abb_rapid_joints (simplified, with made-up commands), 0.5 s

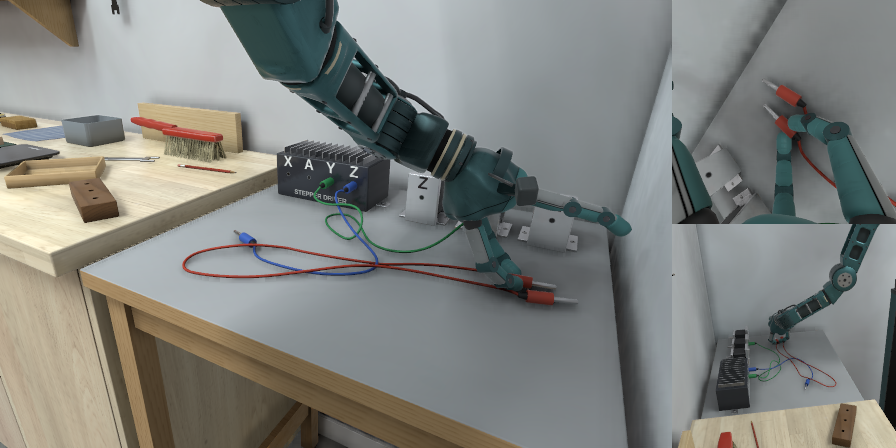R joints 10 13 48 -80 -65 -66, 421 -231 18, 6 -49 -87, -12 86 -50, 80, tips 0 -116 131, 13 7 152, -12 7 152. Torso joints 839. Base. Camera -91 -218 271, 84 38 -39, 42 -91 1
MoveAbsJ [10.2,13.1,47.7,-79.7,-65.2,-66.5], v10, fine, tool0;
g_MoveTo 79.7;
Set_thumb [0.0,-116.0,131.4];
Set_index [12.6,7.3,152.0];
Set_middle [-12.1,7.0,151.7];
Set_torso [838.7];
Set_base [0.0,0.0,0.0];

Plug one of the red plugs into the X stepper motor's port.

MoveAbsJ [9.5,4.6,63.5,-85.8,-56.9,-73.7], v150, fine, tool0;
g_MoveTo 64.9;
Set_thumb [0.0,-116.3,130.8];
Set_index [-3.9,-2.4,142.3];
Set_middle [4.3,-2.7,142.0];
Set_base [0.2,0.0,0.0];
